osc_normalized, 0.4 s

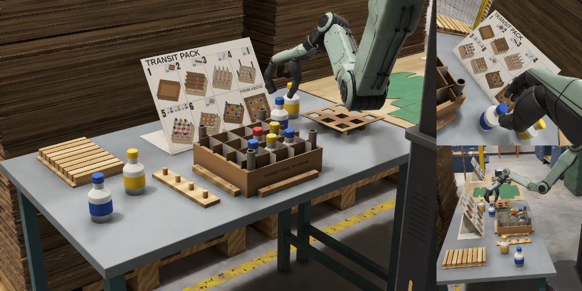R 701 -177 146, 12 6 -99, 90 42 13, 42, tips 20 26 148, 31 86 150, 8 87 149, -13 49 80. Base. Camera -815 994 780, 78 -48 -39, -53 -85 -2

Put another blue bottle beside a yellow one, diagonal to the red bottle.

[0.017, 0.003, -0.150, 0.008, -0.018, 0.000, 0.48, -0.005, 0.021, 0.000, 0.000, -0.029, 0.000, 0.000, -0.028, 0.000, 0.000, 0.000, 0.000, 0.000, 0.000, 0.000]
